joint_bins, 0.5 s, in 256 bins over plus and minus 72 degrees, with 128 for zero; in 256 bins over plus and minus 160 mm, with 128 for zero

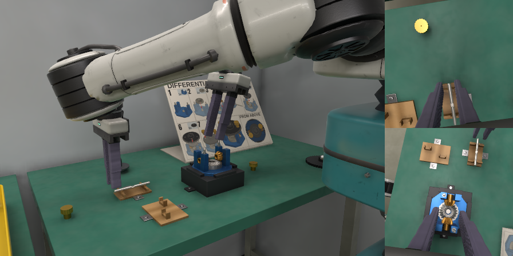R joints 102 10 -110 77 -64 61 148, 501 51 146, -1 30 -95, 100 3 0, 40. L joints 68 40 -68 68 -108 90 116, 564 319 47, 0 0 -100, 100 3 0, 22. Torso joints 378. Base. Camera -154 526 351, 83 -51 -23, -53 -85 -1

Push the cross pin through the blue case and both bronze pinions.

128 128 128 128 128 128 128 80 126 127 128 127 127 126 127 45 128 128 128 128
